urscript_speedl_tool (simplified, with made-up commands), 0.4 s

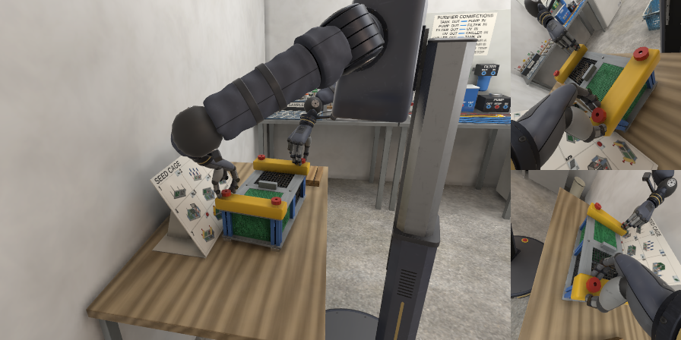R 169 465 1163, 0 100 0, -62 1 -78, 38, tips 15 21 124, 24 73 125, 7 73 125, -10 40 66, -21 39 60. L -112 463 905, -1 100 0, -72 -1 -69, 37, tips 15 -21 124, 23 -73 126, 6 -73 126, -10 -40 66, -21 -39 59. Base. Camera 647, -1 40 92, 100 3 0

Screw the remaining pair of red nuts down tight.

right: speedl(in_tool([0.000, 0.002, -0.001, 0.01, -0.01, -1.43]), a=5)
right: rq_move(154)
right: set_thumb([0.000, 0.000, 0.000])
right: set_index([0.000, 0.000, 0.000])
right: set_middle([0.000, 0.000, 0.000])
right: set_ring([0.000, 0.000, 0.000])
right: set_little([0.000, 0.000, 0.000])
left: speedl(in_tool([0.001, -0.001, 0.002, 0.01, 0.01, -1.31]), a=5)
left: rq_move(155)
left: set_thumb([0.000, 0.000, 0.000])
left: set_index([0.000, 0.000, 0.000])
left: set_middle([0.000, 0.000, 0.000])
left: set_ring([0.000, 0.000, 0.000])
left: set_little([0.000, 0.000, 0.000])
set_base([0.000, 0.000, 0.000])
